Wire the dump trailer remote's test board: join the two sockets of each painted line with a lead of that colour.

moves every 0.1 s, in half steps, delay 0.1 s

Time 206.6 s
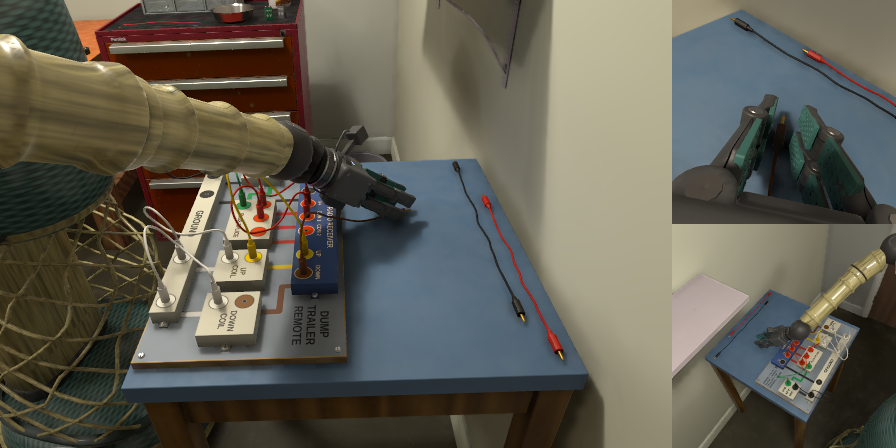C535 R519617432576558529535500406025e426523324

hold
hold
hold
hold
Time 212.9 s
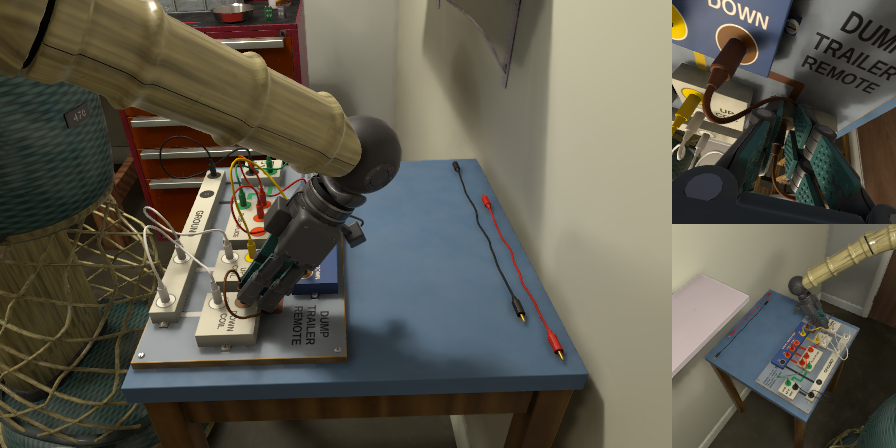C535 R469611373441581495509500400020e415498326

hold
R504494501
R514476503500498498500
R524452504502490492500
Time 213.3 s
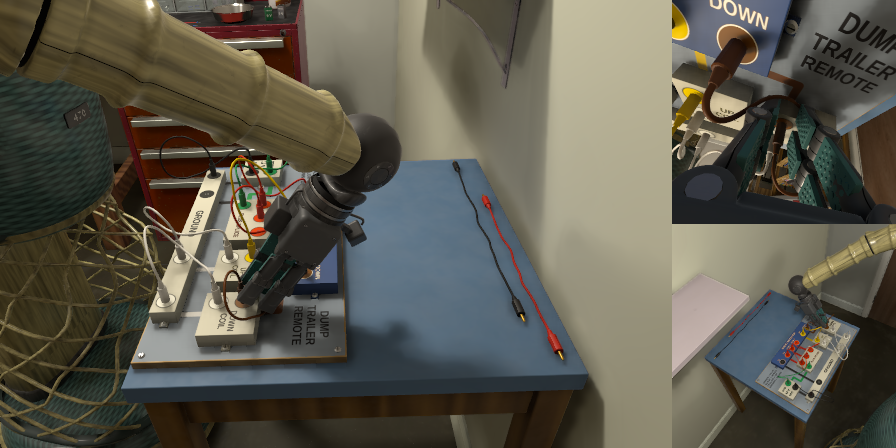C535 R470609373442581495510501401020e415497326

R532424506502478482500
R533408506504466474500
R534408513510458467500
R534420521514454462500
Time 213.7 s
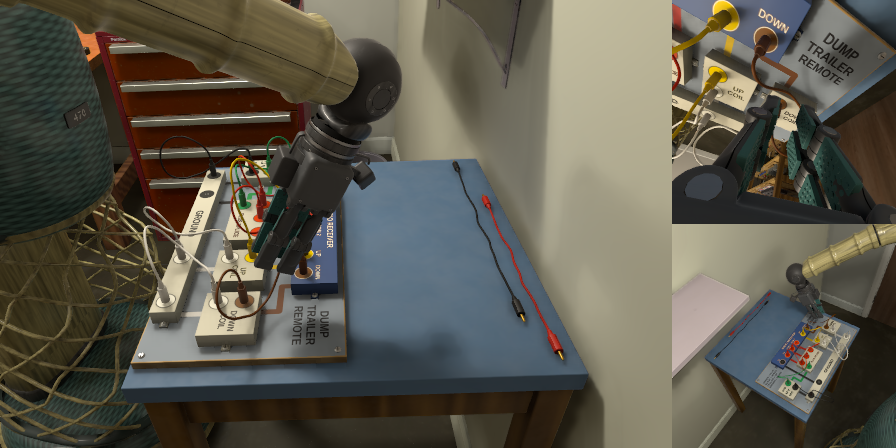C535 R477591374460591487533501406020e406488326

R536438530518454459500
R539456541524454461516
R545474550528454462500
R551490558532456463500
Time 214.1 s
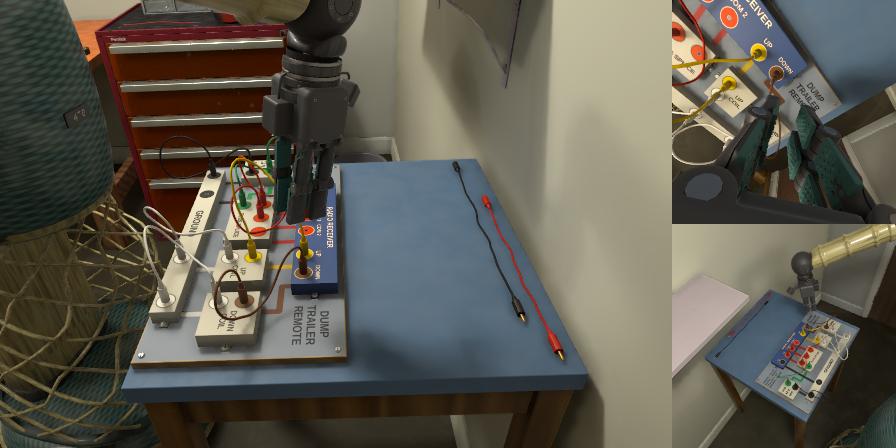C535 R486581383493600495564500423036e397488319

R555504567536458464500
R561512577539460466500
R564522582542462471500
R566530584541466475500
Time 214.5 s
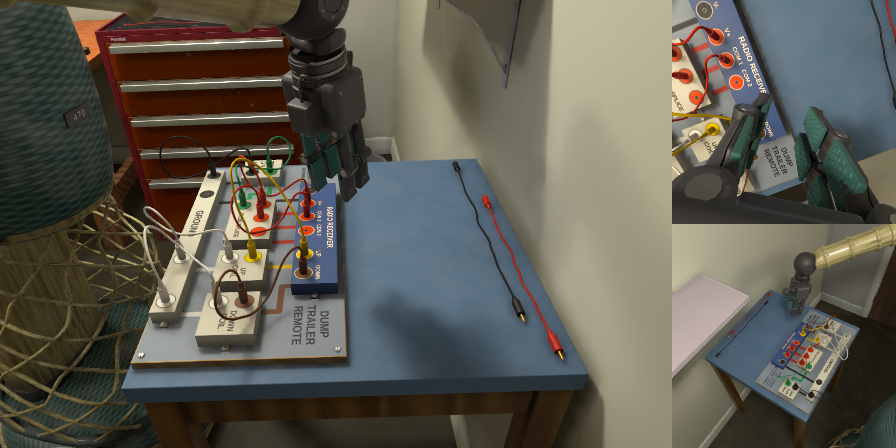C535 R499582399514596523584500446036e399500313

R567534587540468479500
R568534591542470482500
R570534592541472483500
R568536591538474487500
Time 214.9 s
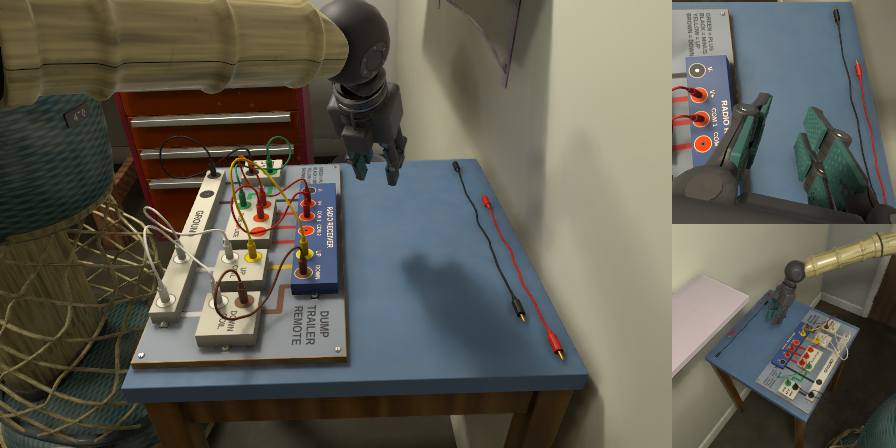C535 R514589417518583553594500467036e411520312

R568536593537474491500
R567536595537476493500
R567538595536478495500
R567540595534480494500
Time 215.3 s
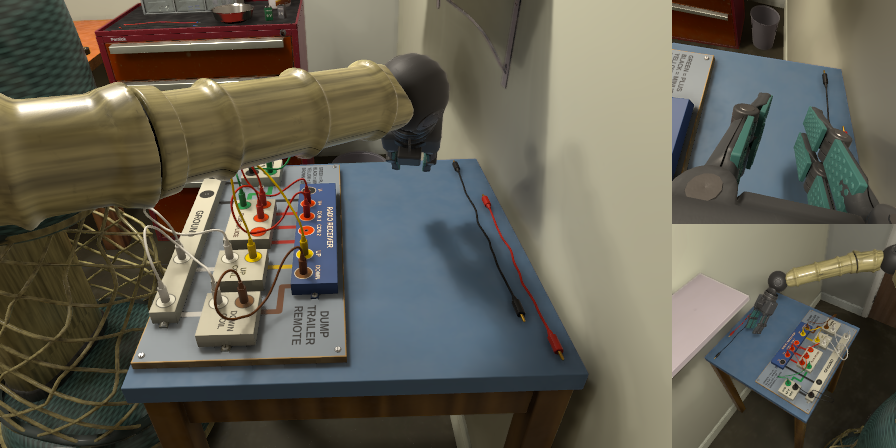C535 R529595437510565575599500486036e428544321

R567540595534482496500
R567542595533484498500
R567546595531486499500e566604601
R562548590527488500500e554600604
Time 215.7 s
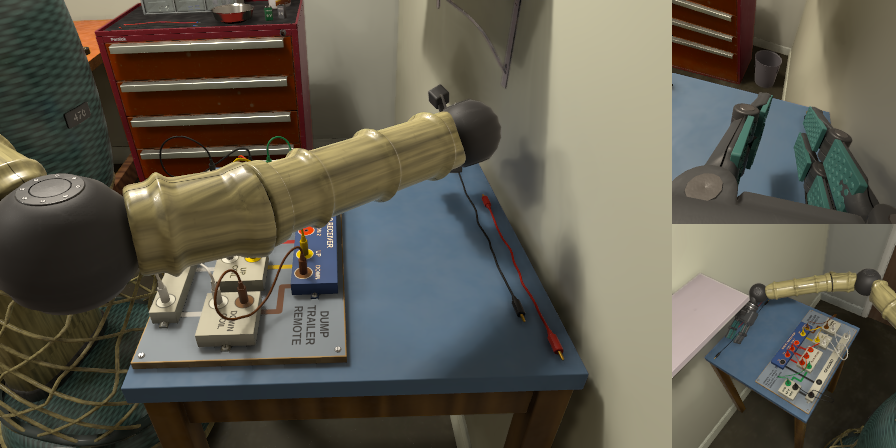C535 R544603457500546589600500500036e443567340

R553544575522494501500e538600594
R540542555516500502500e522594576
R526536535510504500500e510570550
R514528520e500544525
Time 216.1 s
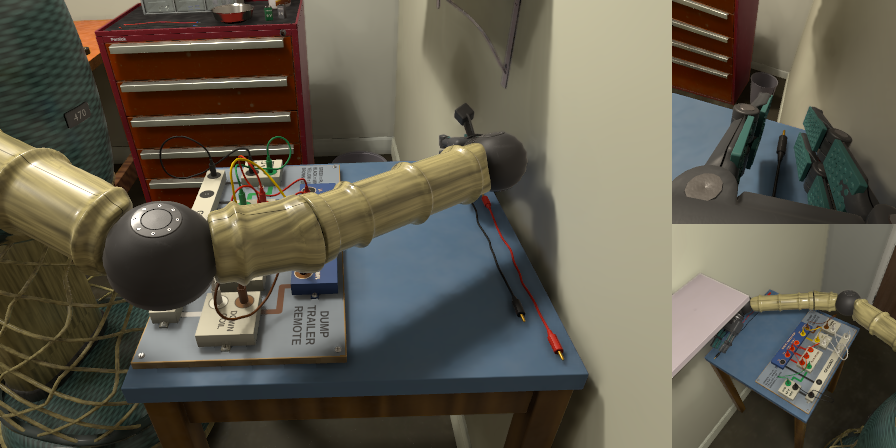C535 R553611469498535594600500502036e449585356

R504514507502504500500
R499504504502502500500
R500500502
hold
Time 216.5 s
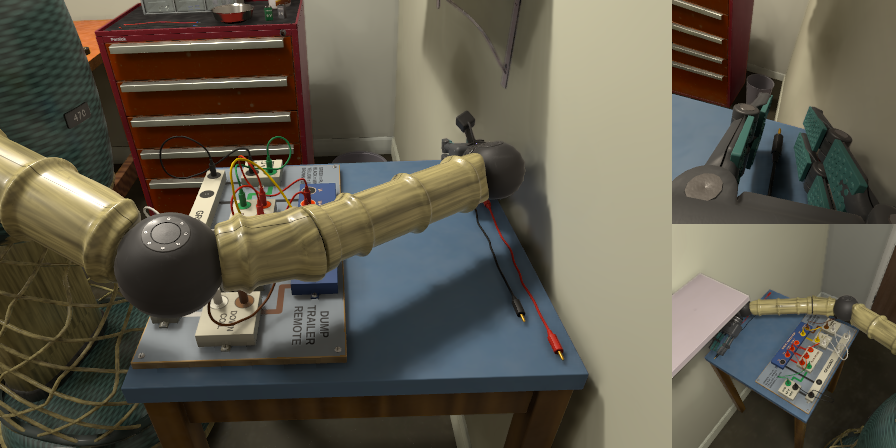C535 R554613470499534594600500501036e449588357

hold
R500502500500500500485
R500506500
R502510500500498500500
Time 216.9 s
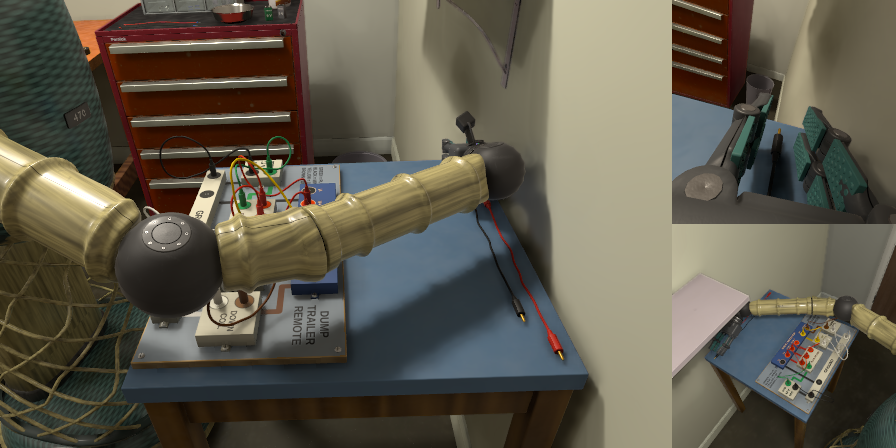C535 R554614470499534594600500501020e449588357

R504510501
R501510502500498500500
R500512500
R500512500
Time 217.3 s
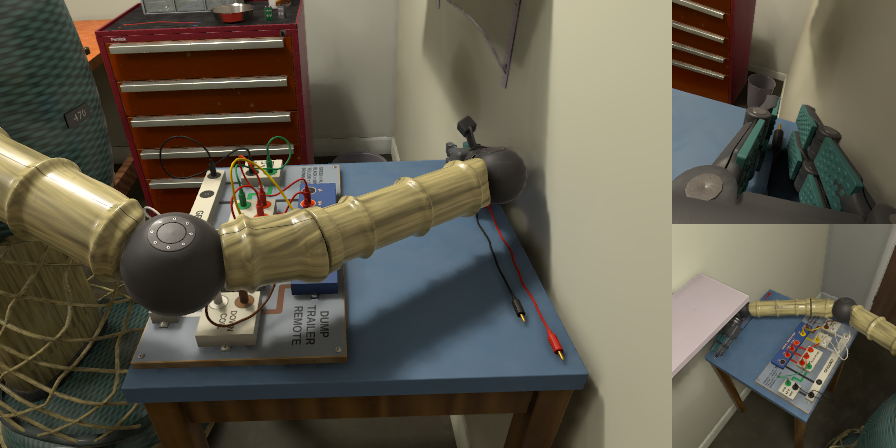C535 R554616470498534594600500502021e449589359

R500512500
R500512502
R500500500
hold
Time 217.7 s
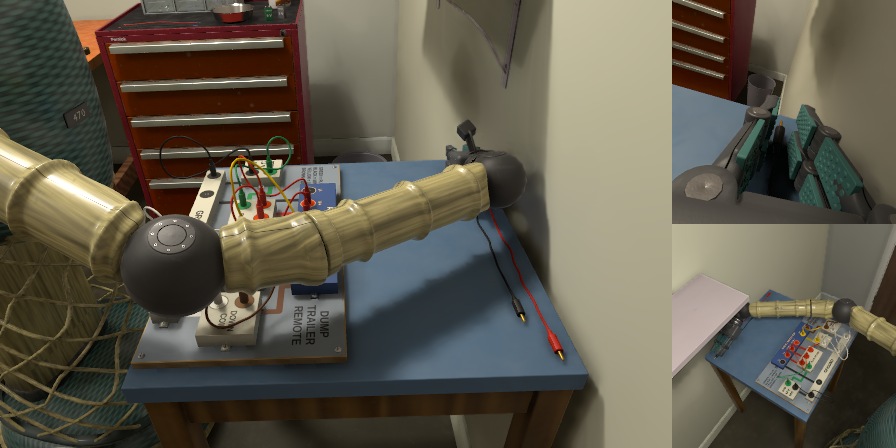C535 R554617470498533594600500502021e449590359

hold
R500500502
hold
hold
R500500500500500500479
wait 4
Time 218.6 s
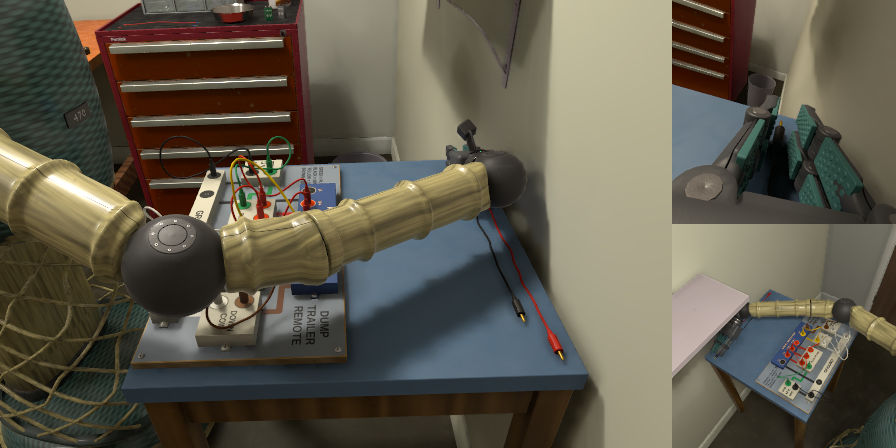C535 R554617470498534594600500502021e449590359

hold
hold
hold
hold
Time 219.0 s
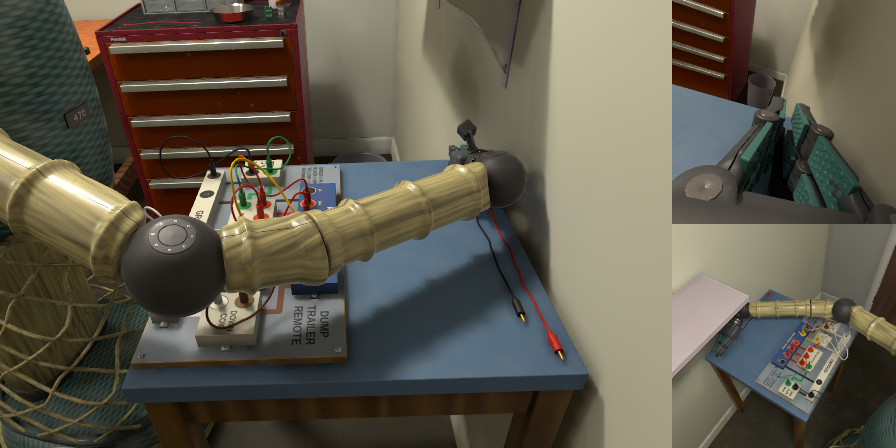C535 R555617470498534594600500502010e449590359

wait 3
R490480498494504500500
R477458494487510501500
R453440482482516500500
R428436474477520501500
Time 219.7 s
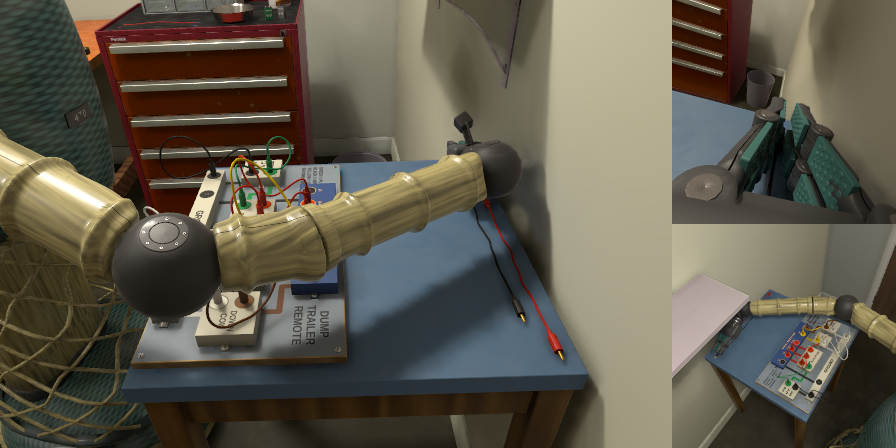C535 R551611469503540592600500497010e446581349

R409444467477522502500
R398458464479522503500
R392468461478520505500
R389472458478518507500
